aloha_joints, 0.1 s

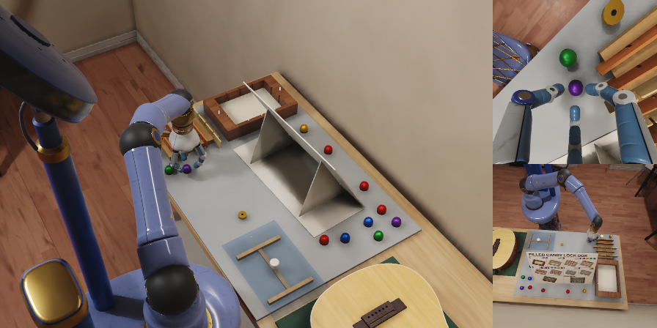R joints -77 61 -32 67 32 60 23, 354 513 48, 1 0 -100, 94 34 1, 38, tips 0 -27 147, 24 14 146, -23 14 147. Torso joints 533. Base. Camera -175 -678 1441, 36 58 -73, 85 -53 0
[-1.346, 1.056, -0.562, 1.176, 0.557, 1.052, 0.402, 0.27, 0.000, -0.027, 0.147, 0.024, 0.014, 0.146, -0.023, 0.014, 0.147, 0.533, 0.000, 0.000, 0.000]

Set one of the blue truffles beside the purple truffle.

[-1.344, 0.950, -0.576, 1.285, 0.528, 1.054, 0.357, 0.31, 0.000, -0.030, 0.147, 0.026, 0.015, 0.146, -0.026, 0.015, 0.147, 0.533, 0.000, 0.000, 0.000]
